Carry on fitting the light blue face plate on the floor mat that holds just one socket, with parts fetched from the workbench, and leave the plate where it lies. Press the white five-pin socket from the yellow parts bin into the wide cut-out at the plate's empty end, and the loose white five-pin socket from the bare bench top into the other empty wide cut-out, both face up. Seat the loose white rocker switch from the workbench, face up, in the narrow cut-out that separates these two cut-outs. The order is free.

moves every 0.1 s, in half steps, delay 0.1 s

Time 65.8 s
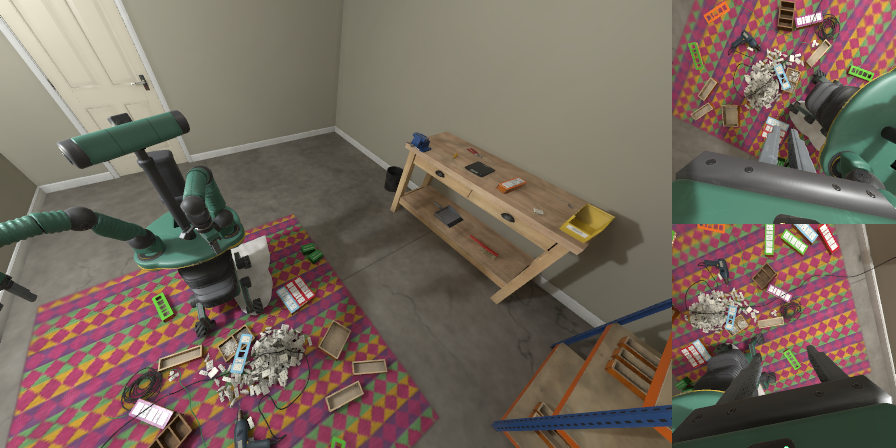C547 R232713330500600501409500459076e266670396 L381712395500600500424500564015e353663466

B497500498
B492501494
B487502490
B483503487
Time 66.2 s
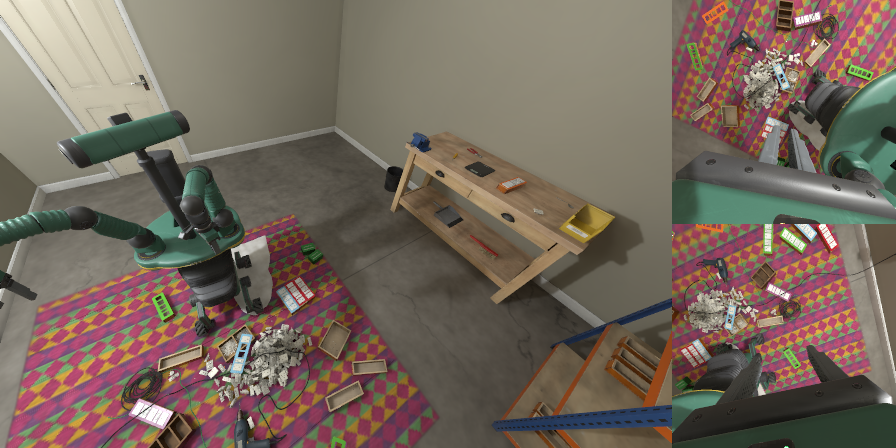C547 R229713334500600501408500460076e264670399 L379713396500600501425500566015e352663468

B479504483
B474505480
B469506477
B465506473
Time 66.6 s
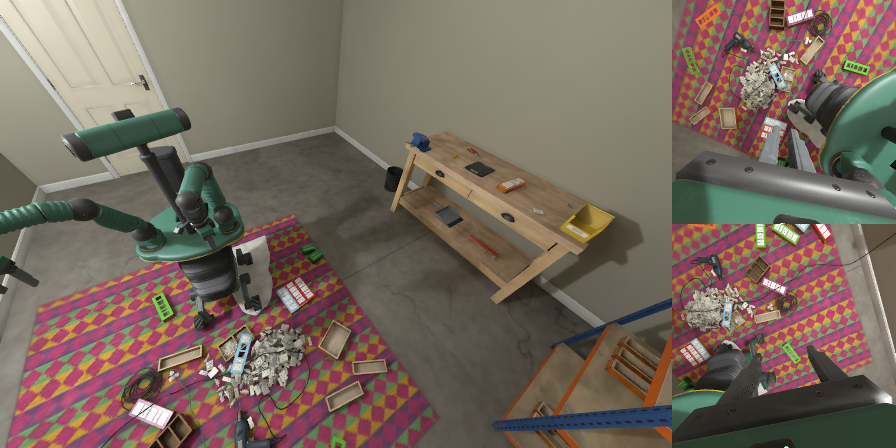C547 R218713350500600501406500466076e257670413 L372713403500600501429500570015e349663476

L500500506 B462507469
B458508467
B454509464
B450509461
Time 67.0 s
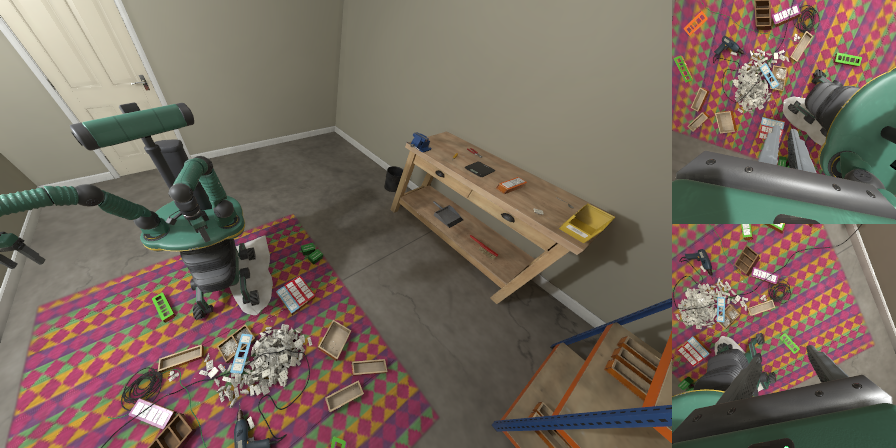C547 R202713378500600501403500476076e247670437 L360713415500600501437500577015e345663490

B447510459
B444511457
B441512454
B439512452
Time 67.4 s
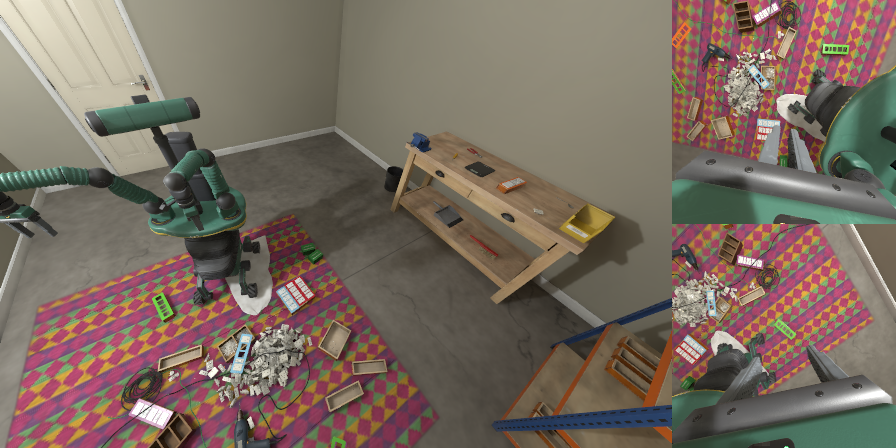C547 R185713417500600501401500489076e238670470 L347712432500600501448500585015e342663508

B437513451
B435513449
B433514447
B432514446
